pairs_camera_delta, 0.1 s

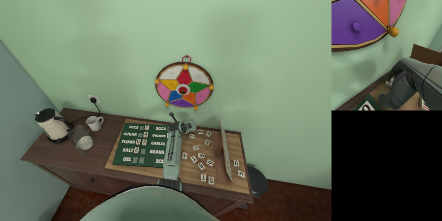R 138 115 1075, -14 27 95, 95 -23 20, 29, tips 20 23 149, 20 90 150, 8 52 89, -13 49 80. Base. Head -16 49. Camera 968, 0 -66 -75

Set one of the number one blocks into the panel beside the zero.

position x=+41 y=+0 z=+11 rotation rx=+1.0 ry=+5.9 rz=+6.8 thumb thumb_x=+0 thumb_y=+0 thumb_z=+0 index index_x=+0 index_y=+0 index_z=+0 middle middle_x=+0 middle_y=+0 middle_z=+0 ring ring_x=+0 ring_y=+0 ring_z=-1 | base forward=+0 left=+0 turn_left=+0.0
